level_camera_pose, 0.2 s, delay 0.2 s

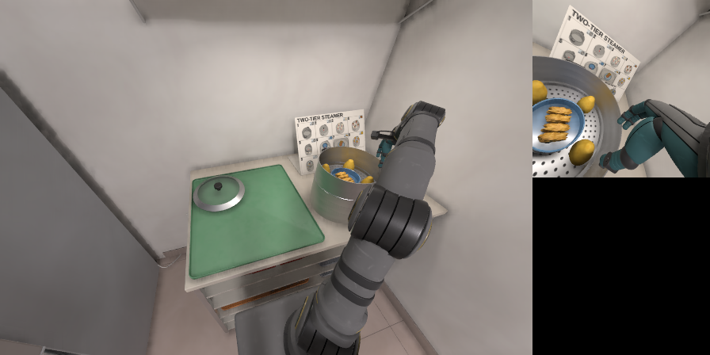R 396 351 509, 0 100 1, 41 -1 91, 52, tips 12 7 105, 18 71 106, 3 72 105. Base. Camera 618, 0 65 76, 100 0 0
R599588377500600501541499591052t500500500i500500500m500500500 B500500500

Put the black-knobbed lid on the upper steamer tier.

R579589380500600501537499593053
